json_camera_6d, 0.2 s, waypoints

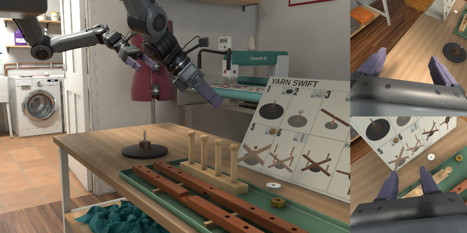R 106 -45 954, 71 68 19, 10 17 -98, 48. L -131 -221 1553, 73 62 -29, -52 24 -82, 94. Base. Camera 331, 0 -99 -17
{"right": {"position": [0.106, -0.045, 0.954], "rotation": [0.700, -0.712, -0.056, 0.099, 0.174, -0.980], "gripper": 0.048}, "left": {"position": [-0.131, -0.221, 1.553], "rotation": [0.437, -0.751, -0.496, -0.521, 0.238, -0.820], "gripper": 0.094}, "base": [0.000, 0.000, 0.000]}

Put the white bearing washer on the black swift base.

{"right": {"position": [0.173, -0.001, 0.921], "rotation": [0.690, -0.675, -0.260, -0.203, 0.165, -0.965], "gripper": 0.048}, "left": {"position": [-0.131, -0.221, 1.553], "rotation": [0.437, -0.751, -0.495, -0.522, 0.237, -0.820], "gripper": 0.094}, "base": [0.001, 0.000, 0.000]}
